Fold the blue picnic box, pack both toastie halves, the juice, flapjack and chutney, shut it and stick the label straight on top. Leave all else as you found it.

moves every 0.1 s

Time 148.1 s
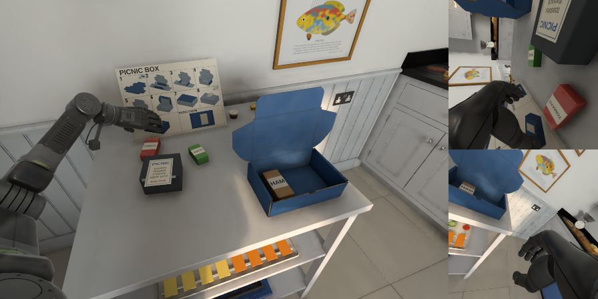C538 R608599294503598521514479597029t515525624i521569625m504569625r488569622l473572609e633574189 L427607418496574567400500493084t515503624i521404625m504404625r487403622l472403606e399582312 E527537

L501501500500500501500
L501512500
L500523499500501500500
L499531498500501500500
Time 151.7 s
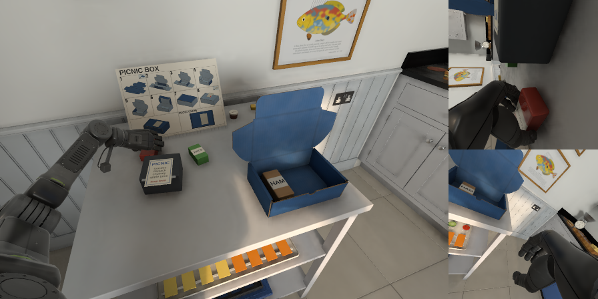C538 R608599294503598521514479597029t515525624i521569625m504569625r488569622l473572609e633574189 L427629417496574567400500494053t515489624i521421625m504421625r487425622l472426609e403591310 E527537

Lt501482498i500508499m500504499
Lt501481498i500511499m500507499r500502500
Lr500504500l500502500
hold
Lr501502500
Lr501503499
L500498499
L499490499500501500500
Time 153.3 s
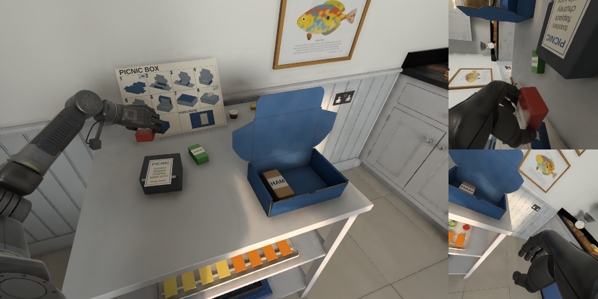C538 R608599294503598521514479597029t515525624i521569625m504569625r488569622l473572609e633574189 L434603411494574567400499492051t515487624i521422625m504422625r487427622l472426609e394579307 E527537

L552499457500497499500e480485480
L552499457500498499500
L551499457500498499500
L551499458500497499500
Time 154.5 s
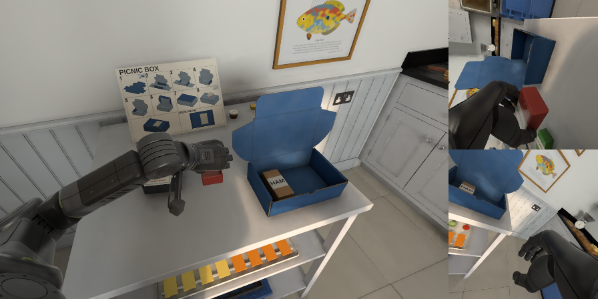C538 R608598294503598521514479597029t515525624i521569625m504569625r488569622l473572609e633574189 L494602362487574566402500480051t515487624i521422625m504422625r487427622l472426609e408596311 E527537

L553499475500497500500
L557499493500496500500
L560499510500497500500
L561499519500497500500
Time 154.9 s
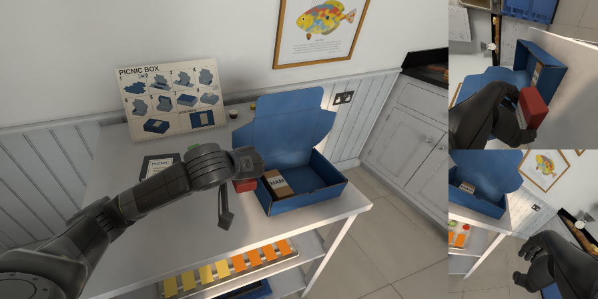C538 R608599294503598521514479597029t515525624i521569625m504569625r488569622l473572609e632574189 L516602358483574565403500475051t515487624i521422625m504422625r487427622l472426609e434605321 E527537

L562499521500497500500
L562499520500497500500
L558500519500498499500
L537500512500499499500
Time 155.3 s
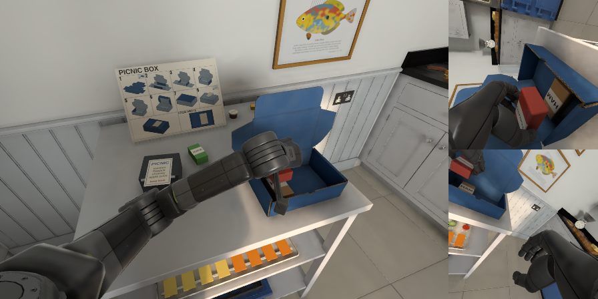C538 R608599294503598521514479597029t515525624i521569625m504569625r488569622l473572609e632574189 L540602366480574564404499471051t515487624i521422625m504422625r487427622l472426609e459603325 E527537

L514500506
hold
hold
hold
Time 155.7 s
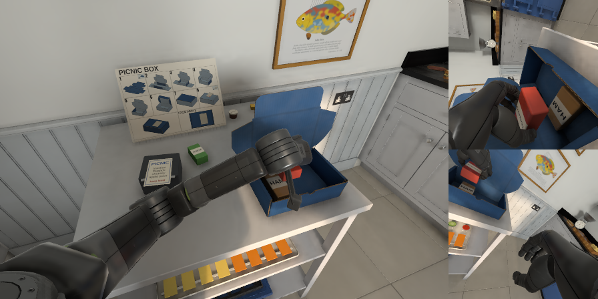C538 R608599294503598521514479597029t515525624i521569625m504569625r488569622l473572609e632575189 L544602367480574564404500470051t515487624i521422625m504422625r487427622l472426609e463603325 E527537

hold
hold
L498499500t499482497r501503499
hold
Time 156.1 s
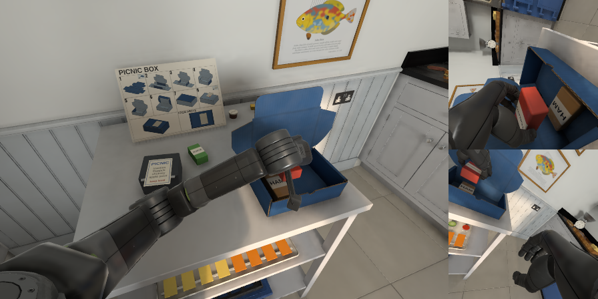C538 R608599294503598521514479597029t515525624i521569625m504569625r488569622l473572609e632574189 L544602367480574564404500471051t515487624i521422625m504422625r487427622l472426609e462603325 E527537

hold
hold
hold
L499516499
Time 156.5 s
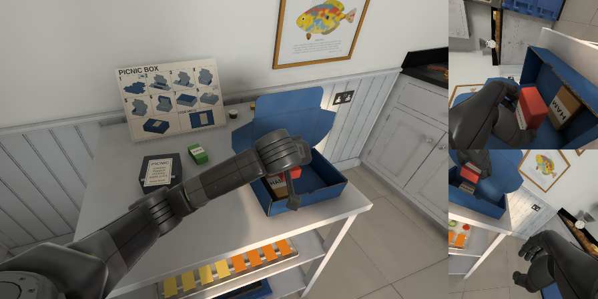C538 R608599294503598521514479597029t515525624i521569625m504569625r488569622l473572609e632574189 L543603367480574564404500471051t515488624i521422625m504422625r488427622l472426609e462603325 E527537

L499531499
L499540499500499500500
L499533500
L499526500
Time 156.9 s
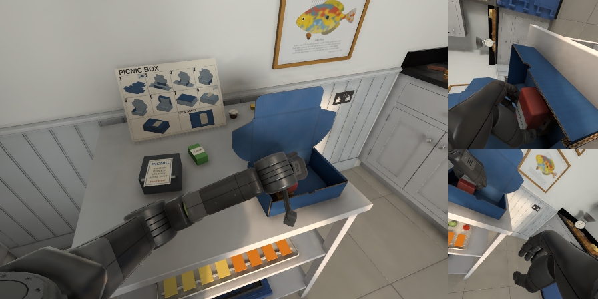C538 R608599294503598521514479597029t515525624i521569625m504569625r488569622l473572609e632574189 L544617367480574564405500470051t515488624i521422625m504422625r488427622l472426609e459609321 E527537

L499516500
L499508500
hold
hold
Lt500486499i499508499m500505499r500501500
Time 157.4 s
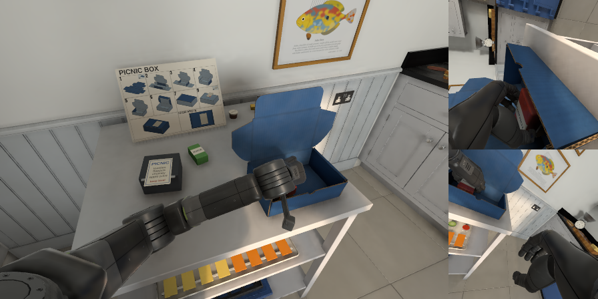C538 R608599294503598521514479597029t515525624i521569625m504569625r488569622l473572609e632574189 L544620367480574564405501470051t514488624i521422625m504422625r488427621l472426609e458610320 E527537

Lt500495500i500503500m500502500
Lt500501500i500499500m500499500r500499500l500499500
Lt500501500r500498500l500498500
Lt500501500i500498500m500498500r500497500l500497500
Lt500502500i500498500m500498500r500496500l500497500
Lt501505500i500494500m500494500r500492500l500493500
Lt501504500i500494500m500494500r501488500l501490500
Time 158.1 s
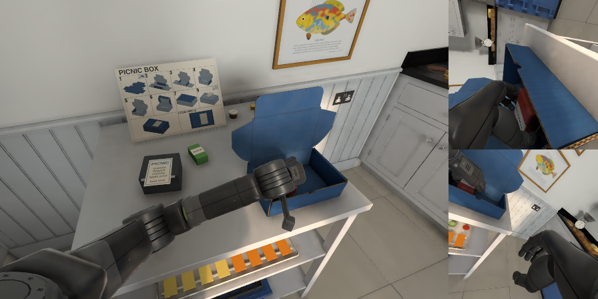C538 R608599294503598521514479597029t515525624i521569625m504569625r488569622l473572609e632574189 L544620367480574564405500470059t514492624i521418626m504418626r487422621l472421609e458610319 E527537

Lt501502500r501489500l501493500
Lt500499500r500495500
Lt500499500l500498500
Lr500501500
Lr500501500l499498500
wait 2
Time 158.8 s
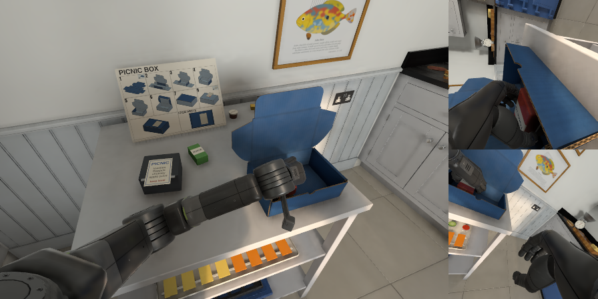C538 R608599294503598521514479597029t515525624i521569625m504569625r488569622l473572609e632574189 L544620367480574564405500470064t515493624i521414626m504414626r488413621l472412609e458610319 E527537

L499488500
L499475500
L499463500
L496459499
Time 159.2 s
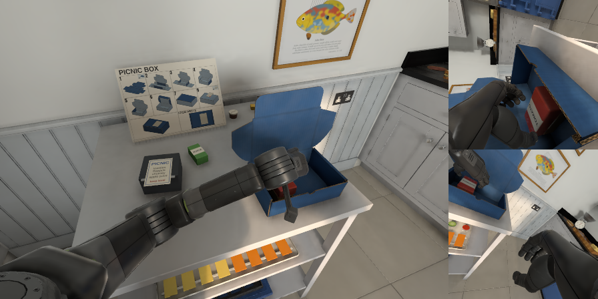C538 R608599294503598521514479597029t515525624i521569625m504569625r488569622l473572609e632574189 L544610367480574564405500470064t515493624i521414626m504414626r488413621l472412609e460608322 E527537

L481466494499499500500
L463477489498498499500
L446489484497497499500
L438496481497496499500
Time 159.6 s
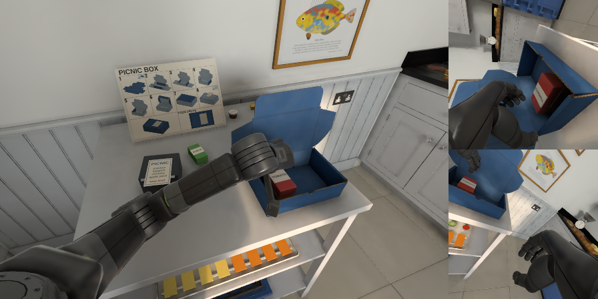C538 R608599294503598521514479597029t515525624i521569625m504569625r488569622l473572609e632575189 L529602362479576562405501468064t515493624i521414626m504414626r488413621l472412609e453606323 E527537

L436499480497495499500
L436500480496495499500
L436500480496495499500
L437500483496496499500
